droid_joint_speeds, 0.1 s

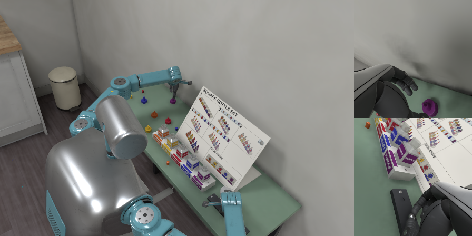R joints 108 78 -99 129 79 -50 16, 460 -250 12, 0 0 -100, 77 64 0, 2, tips 17 34 106, 18 57 108, 7 43 68. L joints 108 37 -92 54 57 -84 77, 698 431 65, 0 0 -100, -50 -86 1, 47, tips 15 -16 124, 23 -78 125, 6 -78 125. Torso joints 198. Base. Camera -148 -657 1092, 47 58 -66, 81 -59 6

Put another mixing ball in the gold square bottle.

[0.15, 0.01, 0.18, 0.02, 0.26, -0.23, -0.04, 1.00, 0.009, 0.004, -0.009, 0.000, 0.000, 0.000, 0.000, 0.000, 0.000, 0.00, 0.00, 0.00, 0.00, 0.00, 0.00, 0.00, 0.51, 0.000, 0.000, 0.000, 0.000, 0.000, 0.000, 0.000, 0.000, 0.000, 0.000, 0.000, 0.000, 0.00]
